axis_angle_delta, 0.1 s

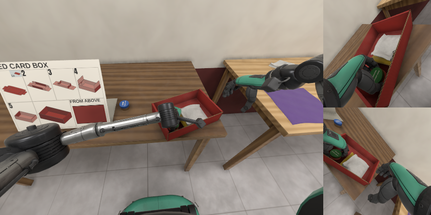R 434 -319 975, 1 -1 -100, 94 34 0, 72, tips 15 3 124, 21 90 125, 4 91 125, -12 91 121, -28 92 108. L 442 -98 826, 0 0 -100, -93 36 0, 44, tips 15 -16 124, 21 -75 125, 3 -75 125, -12 -68 122, -28 -70 109. Base. Head -5 42. Camera 131 -7 1307, 66 -6 -75, -9 -100 1

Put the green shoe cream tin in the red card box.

right gripper: 7.2; thumb: 0.0 0.0 0.0; index: 0.0 0.0 0.0; middle: 0.0 0.0 0.0; ring: 0.0 0.0 0.0; little: 0.0 0.1 0.0
left position: 0.0 0.0 0.0; gripper: 4.7; thumb: 0.0 0.1 0.0; index: 0.0 -0.2 0.0; middle: 0.0 -0.2 0.0; ring: 0.0 -0.3 0.0; little: 0.0 -0.3 0.0
base: 0.0 0.0 0.0
